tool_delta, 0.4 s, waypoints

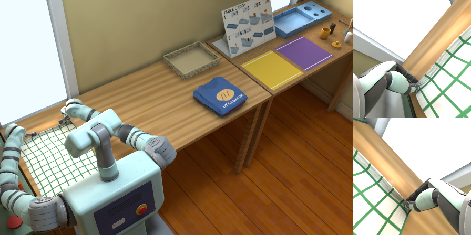R -481 1469 1314, -3 100 2, -60 -4 80, 0, tips 11 31 105, 15 42 105, 3 41 106. L -688 1469 1157, -5 100 0, 60 3 -80, 0, tips 12 -32 105, 17 -43 106, 2 -39 106. Base. Camera 1491, 4 73 68, 100 -6 0

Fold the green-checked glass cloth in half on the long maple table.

R499493478496500500501t502519493i501488495m501494497 L498507478504500500500t502483494i500512495m502505497 B500500500
